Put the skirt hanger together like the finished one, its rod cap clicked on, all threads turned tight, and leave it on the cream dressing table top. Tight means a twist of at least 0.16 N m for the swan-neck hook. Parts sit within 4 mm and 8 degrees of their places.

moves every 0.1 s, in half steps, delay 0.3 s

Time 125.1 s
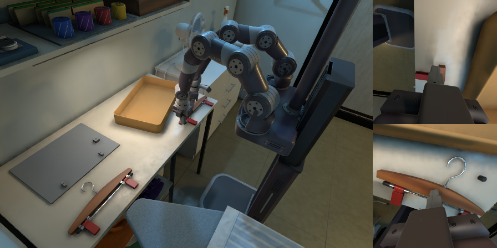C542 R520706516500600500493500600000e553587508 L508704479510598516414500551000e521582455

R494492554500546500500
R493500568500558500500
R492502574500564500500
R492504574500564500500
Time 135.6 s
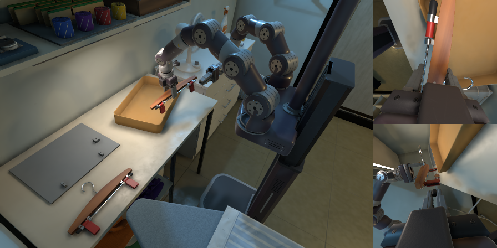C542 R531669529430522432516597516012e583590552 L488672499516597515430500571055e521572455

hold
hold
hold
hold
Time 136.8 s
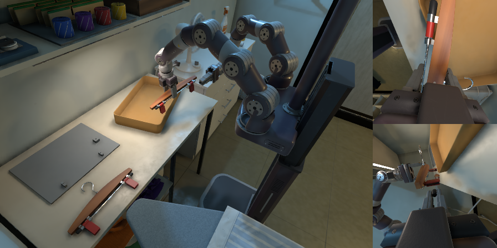C542 R531669529430522432516597516012e583590552 L488672499516597515430500571055e521572455

hold
hold
R494474487
R486454479
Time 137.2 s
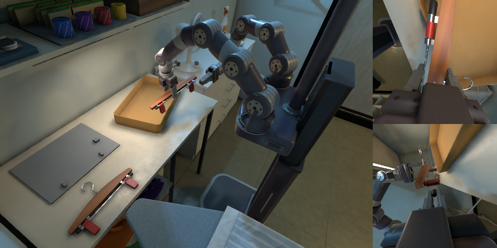C542 R531669529430522432516597516012e583590552 L488672499516597515430500571055e521572455

R481454474 L501496496502502500500
R481466474
R482482476
R485496483
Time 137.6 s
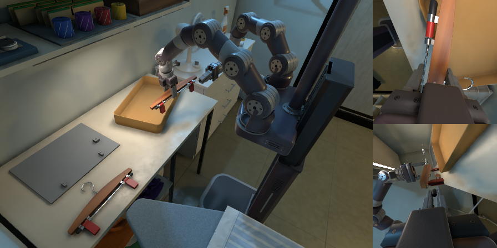C542 R529663526430523433516597516012e582584548 L488672499516597515430500571055e521572455

R494500491
R501500496
hold
hold
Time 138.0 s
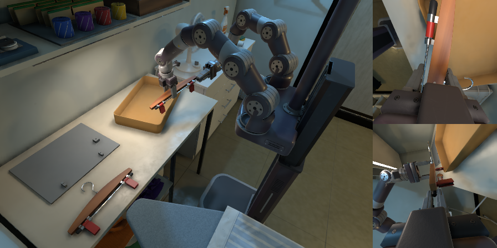C542 R525660522430522432516597516012e580582545 L488672498516597516431500572055e521572455

hold
R500498498
R499498496
R497498493
R498498491
R498500491
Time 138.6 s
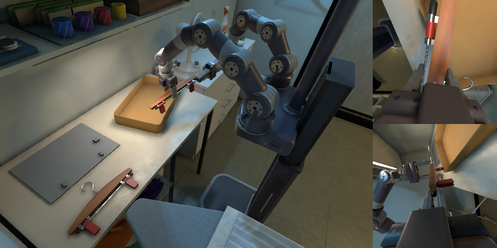C542 R524661522430522432516597516012e579582545 L488672498516597516431500572055e521571455

R498500491
R495500493
R497500493
hold
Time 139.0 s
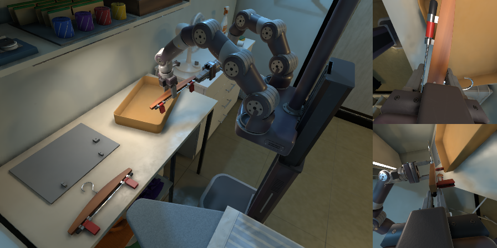C542 R524661521430522432516597516012e578583544 L488672498516597516431500572055e521571455

hold
hold
hold
hold
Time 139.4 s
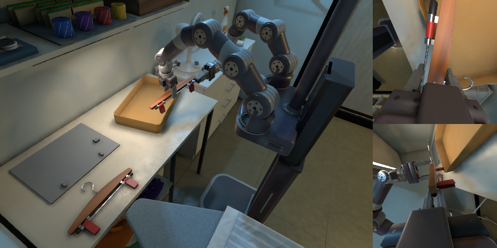C542 R523661520430522432516597516012e578583544 L488672498516597516430500572055e521571455

hold
R502496498
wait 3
R499500496
R495500493
R495500493
R497500493
